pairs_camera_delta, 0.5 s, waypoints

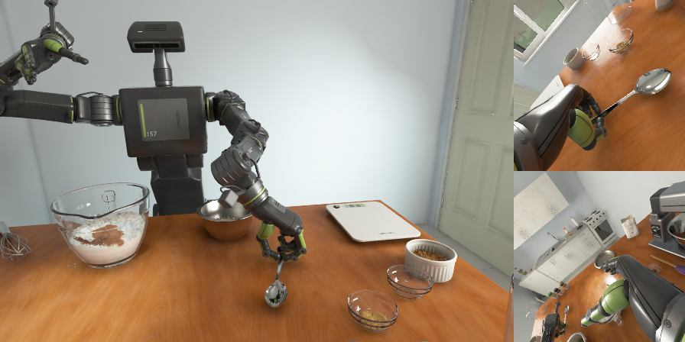R -456 -247 743, 79 50 -36, -57 36 -74, 96, tips 15 -12 123, 21 106 124, 4 106 125, -13 107 122, -28 104 102. L 54 188 672, 3 96 28, -98 -2 18, 0, tips 17 -34 107, 19 -54 108, 6 -43 71, -10 -38 105, -21 -40 57. Camera 383, -2 -96 -28

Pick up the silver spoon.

R: position x=+0 y=+0 z=+0 rotation rx=+0.0 ry=+0.0 rz=+0.0 | L: position x=+20 y=-66 z=+4 rotation rx=+7.4 ry=+6.9 rz=+7.1 thumb thumb_x=+0 thumb_y=-4 thumb_z=-2 index index_x=+1 index_y=+4 index_z=-2 middle middle_x=+0 middle_y=+0 middle_z=+0 ring ring_x=+0 ring_y=-1 ring_z=+3 little little_x=+0 little_y=+0 little_z=+0
